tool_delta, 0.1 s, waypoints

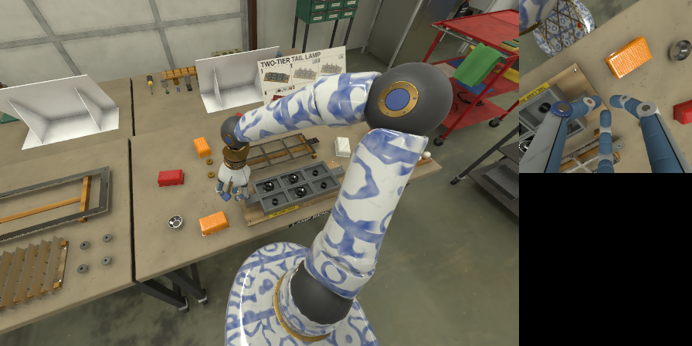R -82 592 372, -12 99 -5, -77 -6 63, 16, tips 0 -16 147, 14 8 147, -14 8 146. Base. Camera 1547, 0 79 61, 100 0 0

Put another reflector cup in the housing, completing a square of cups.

R532524506499501500499t500500500i500500500m499500500 B500500500
